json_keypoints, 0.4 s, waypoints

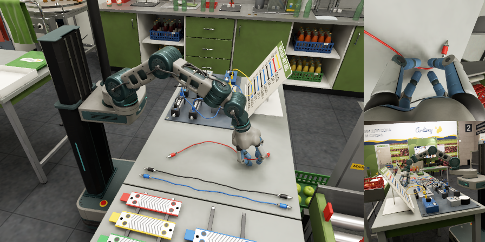R 724 -282 876, 38 2 -93, 70 -67 27, 29, tips 0 -24 158, 24 0 157, 0 24 157, -24 0 158. Base. Camera 572 -1043 1584, -14 80 -59, 99 17 -1
{"arm": {"points": [678.9, -284.2, 987.1, 707.0, -265.5, 869.4, 741.2, -298.3, 882.6], "thumb": [0.0, -24.0, 157.5], "index": [24.1, 0.0, 157.5], "middle": [0.0, 24.2, 157.4], "ring": [-24.0, 0.0, 157.6]}, "base": [0.0, 0.0, 0.000]}

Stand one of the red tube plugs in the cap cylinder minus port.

{"arm": {"points": [674.7, -290.3, 1000.2, 711.8, -267.5, 885.0, 749.1, -304.0, 903.1], "thumb": [0.0, -27.0, 157.5], "index": [27.1, 0.0, 157.5], "middle": [0.0, 27.2, 157.5], "ring": [-27.0, 0.0, 157.6]}, "base": [-0.1, 0.0, 0.000]}
